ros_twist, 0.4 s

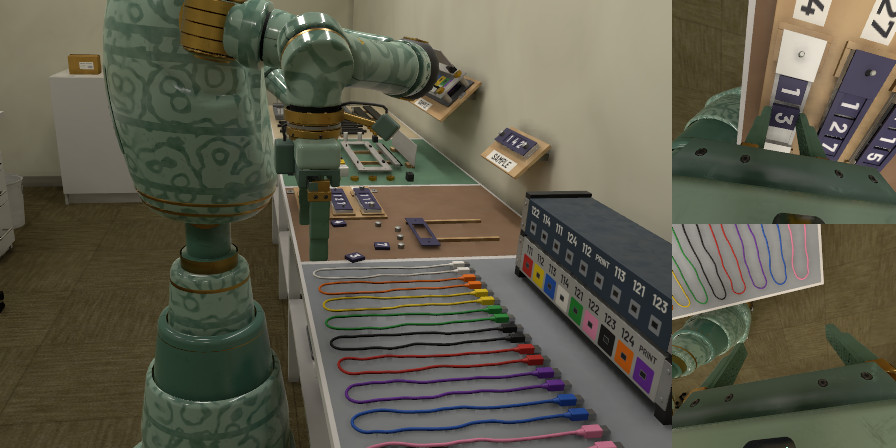R 159 -580 289, 0 0 -100, 0 -100 0, 110. L 268 367 38, -4 5 -100, 100 0 -4, 35. Base. Camera 74 -1277 557, 15 93 -34, 99 -15 3

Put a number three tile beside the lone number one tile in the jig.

right_twist: {linear: {x: 0.000, y: 0.000, z: 0.000}, angular: {x: 0.00, y: 0.00, z: 0.00}}
right_gripper: {position: 0.110}
left_twist: {linear: {x: 0.004, y: -0.001, z: -0.016}, angular: {x: 0.00, y: 0.00, z: 0.00}}
left_gripper: {position: 0.027}
cmd_vel: {linear: {x: 0.000, y: 0.000}, angular: {z: 0.000}}
